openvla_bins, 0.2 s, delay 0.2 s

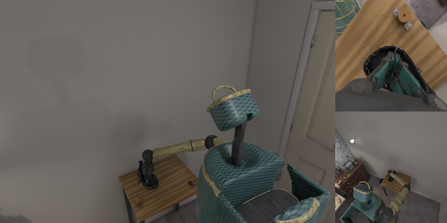R -146 539 1623, -1 93 36, -83 -21 52, 1. Camera 1313, -5 -89 -45

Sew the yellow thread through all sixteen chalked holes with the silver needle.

128 129 128 128 128 128 0
